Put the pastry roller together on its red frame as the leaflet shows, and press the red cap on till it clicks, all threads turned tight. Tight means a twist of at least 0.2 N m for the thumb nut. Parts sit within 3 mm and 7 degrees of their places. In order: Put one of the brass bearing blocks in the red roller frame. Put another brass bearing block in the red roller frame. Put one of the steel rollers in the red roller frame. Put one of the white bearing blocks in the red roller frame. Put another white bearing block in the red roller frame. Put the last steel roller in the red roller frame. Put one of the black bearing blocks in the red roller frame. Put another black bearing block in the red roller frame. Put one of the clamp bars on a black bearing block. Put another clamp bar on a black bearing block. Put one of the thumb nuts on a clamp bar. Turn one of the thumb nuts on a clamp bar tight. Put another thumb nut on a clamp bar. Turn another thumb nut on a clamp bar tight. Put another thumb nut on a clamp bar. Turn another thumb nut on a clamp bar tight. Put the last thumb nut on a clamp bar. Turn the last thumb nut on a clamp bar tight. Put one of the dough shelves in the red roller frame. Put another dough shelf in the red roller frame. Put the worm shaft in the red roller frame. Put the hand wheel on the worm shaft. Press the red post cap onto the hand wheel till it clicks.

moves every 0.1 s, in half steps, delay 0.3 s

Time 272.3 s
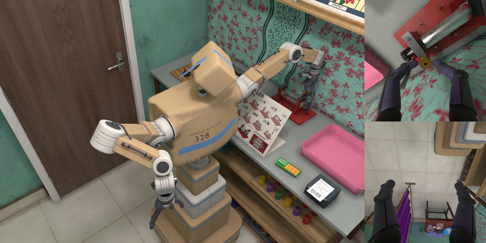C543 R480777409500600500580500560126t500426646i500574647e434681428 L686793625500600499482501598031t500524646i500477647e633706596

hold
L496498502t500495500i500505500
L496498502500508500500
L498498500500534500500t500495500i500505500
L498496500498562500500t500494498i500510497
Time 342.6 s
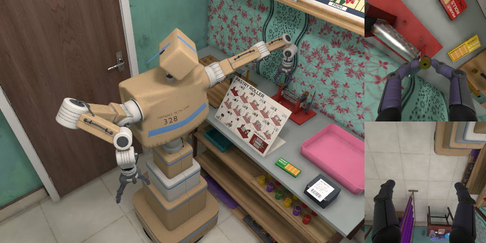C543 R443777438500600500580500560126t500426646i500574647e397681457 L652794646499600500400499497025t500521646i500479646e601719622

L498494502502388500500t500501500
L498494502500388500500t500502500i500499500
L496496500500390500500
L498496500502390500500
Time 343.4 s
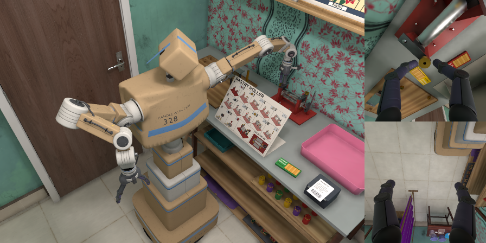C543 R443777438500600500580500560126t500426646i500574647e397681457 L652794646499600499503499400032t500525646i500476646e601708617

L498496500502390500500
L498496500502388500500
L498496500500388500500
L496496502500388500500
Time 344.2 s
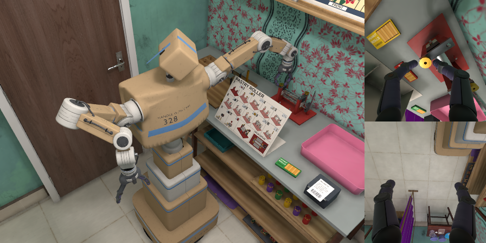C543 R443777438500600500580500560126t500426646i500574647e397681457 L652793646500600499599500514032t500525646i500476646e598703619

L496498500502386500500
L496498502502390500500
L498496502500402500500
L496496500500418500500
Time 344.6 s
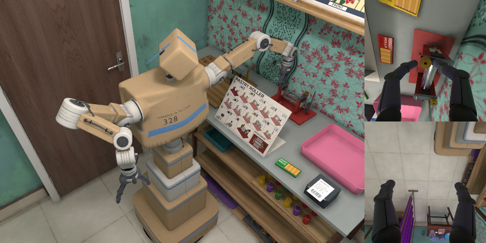C543 R443777438500600500580500560126t500426646i500574647e397681457 L652793646501600500555500583032t500525646i500476646e597704621

L496496500500452500500
L496496500500484500500
hold
hold
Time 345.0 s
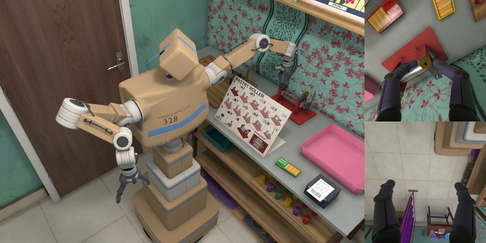C543 R443777438500600500580500560126t500426646i500574647e397681457 L652793646500600500486500599032t500525646i500476646e597706623

L498496502500502500500t500495500i500505500
L498496502500510500500
L496498500500536500500t500495500
L496498500500566500500t500497499i500504499
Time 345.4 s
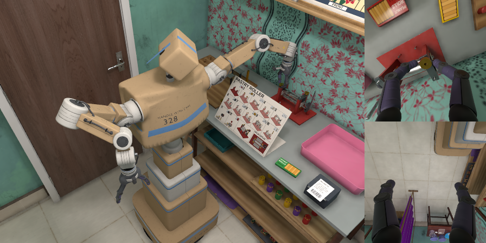C543 R443777438500600500580500560126t500426646i500574647e397681457 L652793646500600500479500598030t500524646i500477646e598707623

L498496500500592500500t500485494i500522491
L498496500500608500500t500473486i500538478
L496496500498612500500t500470484i500540474
L496494500498614500500t500471485i500539476
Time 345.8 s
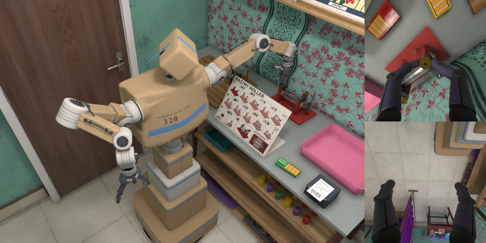C543 R443777438500600500580500560126t500426646i500574647e397681457 L652794646500600500514500599022t500520646i500481646e597706622

L496494500500614498500i500538477
L496494500500612498500t500472486i500538478
L496494498500614500500
L496494498500614500500t500473486i500537478
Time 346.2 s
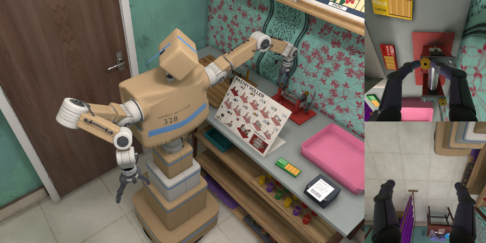C543 R443777438500600500580500560126t500426646i500574647e397681457 L652794647500600500589500546018t500518645i500483645e598703620

L496494498498614500500t500473487i500537479
L496494498498614500500t500474487i500536479
L496494498500614500500
L496494498500614500500t500475488i500535480
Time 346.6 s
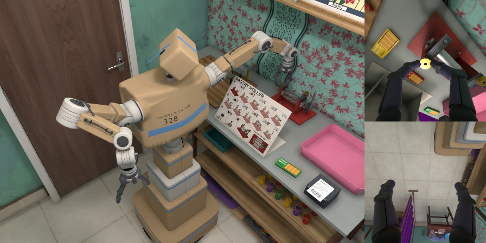C543 R443777438500600500580500560126t500426646i500574647e397681457 L652794647500600500593500463018t500518645i500483645e599703618

L496494500498616500500i500535481
L496494500498614500500t500476489
L496494500498616500500t500477489i500534481
L496494500500616500500i500534482e510532503
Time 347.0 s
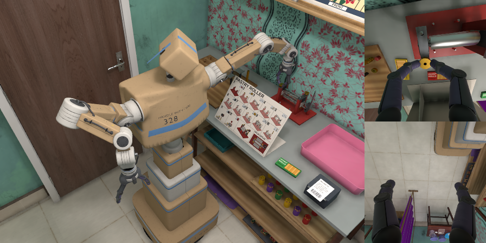C543 R443777438500600500580500560126t500426646i500574647e397682457 L652794647499600500534500406018t500517645i500483645e600705616

L496496500500614500500t500479490i500533483
L496496500498614500500i500532484
L496496500498614500500t500480491i500531484
L496496500498616500500
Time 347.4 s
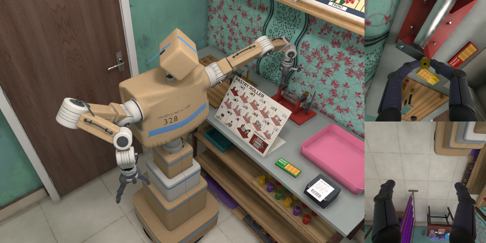C543 R443777438500600500580500560126t500426646i500574647e396682457 L652794646500600501461501408018t500517645i500483646e602709616

L496494500498614500500
L496496500498612500500
L496496500500600500500t500480491i500529485e490526521
L496494500500580500500t500481492i500529486
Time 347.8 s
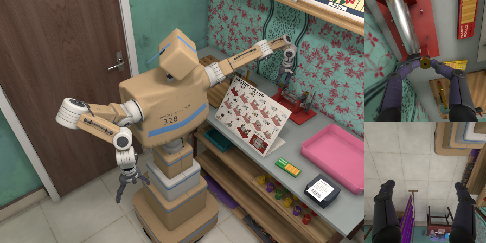C543 R443777438500600500580500560126t500426646i500574647e397681457 L652794646500600500402500480019t500518645i500483646e602718621

L496496500500548500500
Li500528486
L496494500500502500500
Lt500482492i500527487
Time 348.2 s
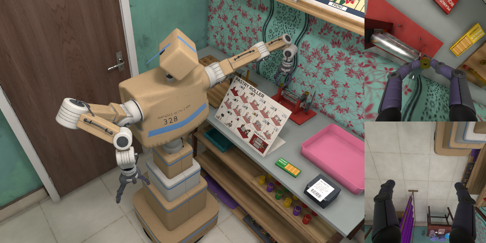C543 R443777438500600500580500560126t500426646i500574647e397681457 L652794646500600500407500538019t500518645i500483646e600722625

hold
hold
hold
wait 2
L496494500
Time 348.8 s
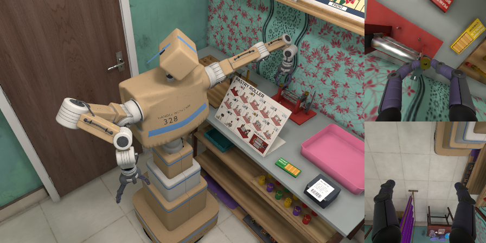C543 R443777438500600500580500560126t500426646i500574647e397681457 L652794646500600500408500539019t500518645i500483646e600722625

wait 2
L496494500500498500500t500491497i500514495
L496494500500490500500t500499500i500501500
L496494500500464500500t500502500i500498500
L496494500500436500500t500504500i500496500
L496496500500412500500
L496496500500394498500
L496498500500390498500
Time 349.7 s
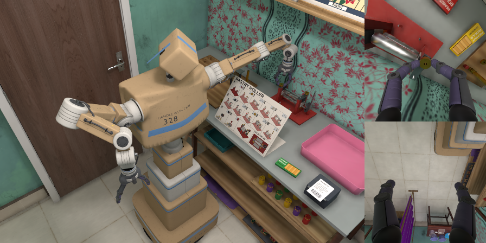C543 R443777438500600500580500560126t500426646i500574647e397681457 L652794646500600500404499527023t500520646i500481646e600721624

L496496502500388500500i500499500
L496496502500388500500
L496496500500388500500t500501500i500498500
L498496500502390500500i500499500
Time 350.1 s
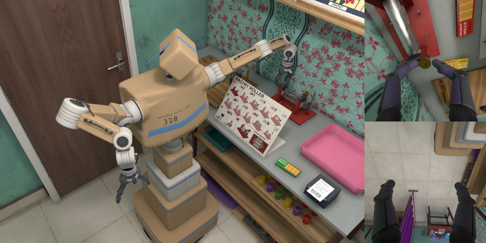C543 R443777438500600500580500560126t500426646i500574647e397681457 L652794646500600500410500456028t500523646i500478646e602716620

L498496500502390500500
L498496502500388500500
L496496502500388500500
L498496500502390498500
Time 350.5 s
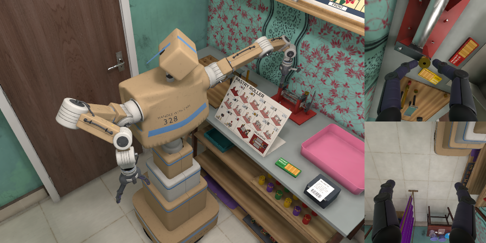C543 R443777438500600500580500560126t500426646i500574647e397681457 L652794646499600500482500402031t500524646i500477646e601709617

L498496500502390500500
L498496500502388500500
L496496500502388500500
L496496500500390500500
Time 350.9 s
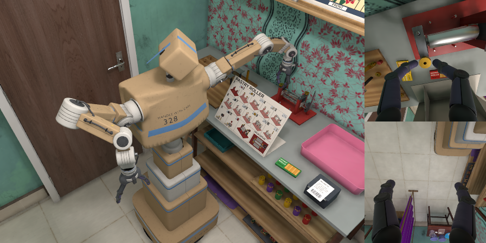C543 R443777438500600500580500560126t500426646i500574647e397681457 L652794646500600499561500421031t500524646i500477646e600705617

L498496500500390498500
L498498502502388500500
L498496502502390500500
L496496500500388500500
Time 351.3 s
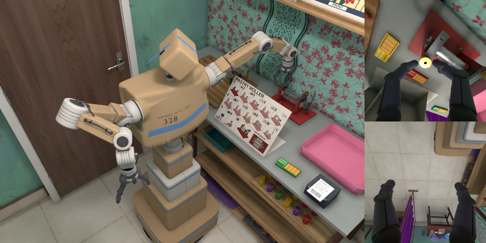C543 R443777438500600500580500560126t500426646i500574647e397681457 L652794646500600499600500493031t500524646i500477646e598703619

L496496500500388500500
L498496500500388500500
L498496500500390500500
L496498502500404500500
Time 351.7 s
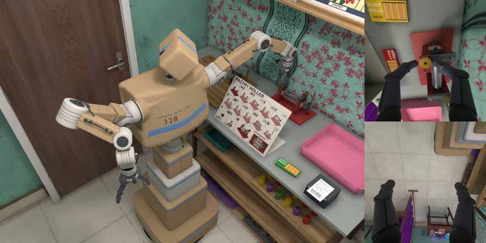C543 R443777438500600500580500560126t500426646i500574647e397681457 L652794646500600500579500561031t500524646i500477646e597703620

L496496502500422500500
L496496500500456502500
L496496500500486502500
L496498500500498500500
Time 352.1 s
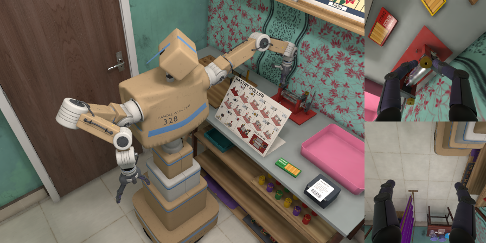C543 R443777438500600500580500560126t500426646i500574647e397681457 L652794646501600500512500599031t500524646i500477646e597705622

hold
hold
hold
hold
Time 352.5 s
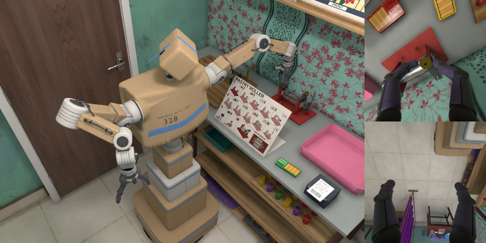C543 R443777438500600500580500560126t500426646i500574647e397681457 L652794646500600500491500600031t500524646i500477646e597706623

L498496500
hold
L498498502
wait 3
L496496500502502500500t500495500i500504500
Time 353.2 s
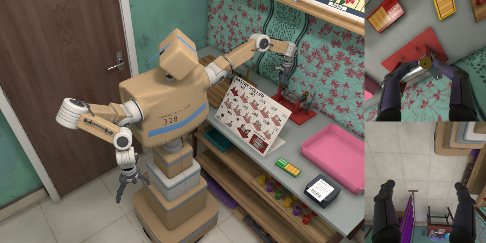C543 R443777438500600500580500560126t500426646i500574647e397681457 L652794646500600500492500600031t500524646i500477646e598707623

L496496500500510500500
L498496500500536500500t500495500i500504500
L498496500500564500500t500497499i500504499
L496496500500588500500t500484493i500522490
L496496500500604500500t500473486i500538479
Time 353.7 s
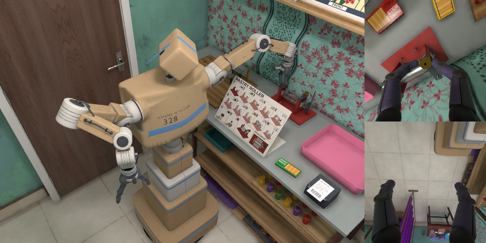C543 R443777438500600500580500560126t500426646i500574647e397681457 L652794646500600500495500600026t500521646i500479646e598706622

L496496500500610500500t500470484i500540476
L498496500498612498500t500470484
L498494500498614498500t500471485
L496494500500612500500
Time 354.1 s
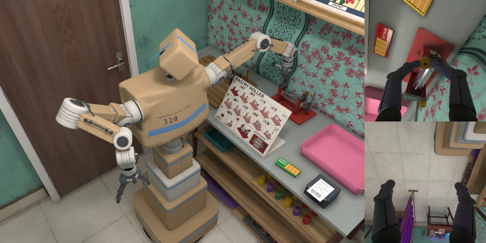C543 R443777438500600500580500560126t500426646i500574647e397681457 L652794646500600500553500585019t500518645i500483645e598704621

L498494500500610500500i500538477
L498494500500608500500
L496494500500610498500t500473486i500538478
L496496500498612498500
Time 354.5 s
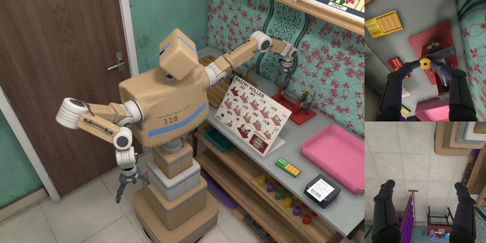C543 R443777438500600500580500560126t500426646i500574647e397681457 L652794647500600500599500516018t500518645i500483645e598703619

L496496500498612500500
L496494500500612500500t500474487i500537479
L498494500500612500500
L498496500500612500500
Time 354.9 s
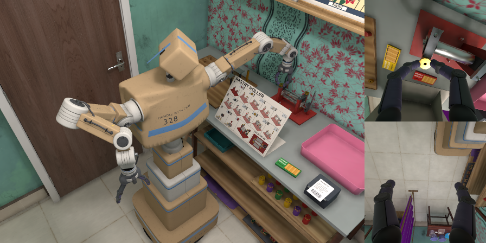C543 R443777438500600500580500560126t500426646i500574647e397681457 L652794647500600500573500431018t500518645i500483645e600705617

L496496500498614500500i500536479
L496496500498610500500
L496496500500610500500
L496494500500612500500e503534514
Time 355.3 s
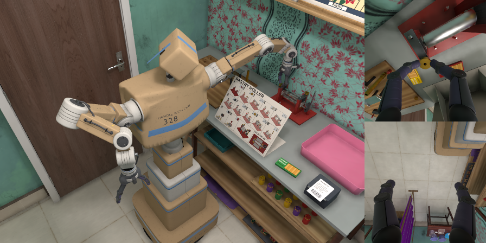C543 R443777438500600500580500560126t500426646i500574647e397681457 L652794647500600500508501400018t500517645i500483645e601707616

L496494500498612500500
L496496500498612500500
L496496500500612500500
L496496498500608500500
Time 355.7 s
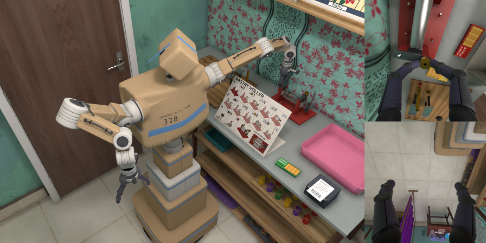C543 R443777438500600500580500560126t500426646i500574647e397681457 L652794647500600501431500427018t500518645i500483645e602713617

L496496498500596500500
L496494500498578500500
L496494500498546500500
L496496498500516500500
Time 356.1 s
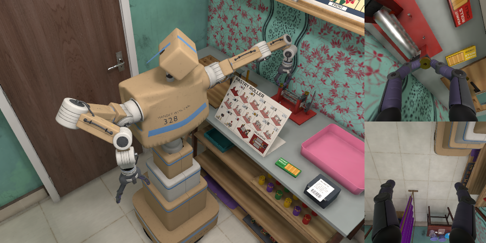C543 R443777438500600500580500560126t500426646i500574647e397681457 L652794647500600501400500502018t500518645i500483645e601720623

hold
L496494500500500500500
hold
hold
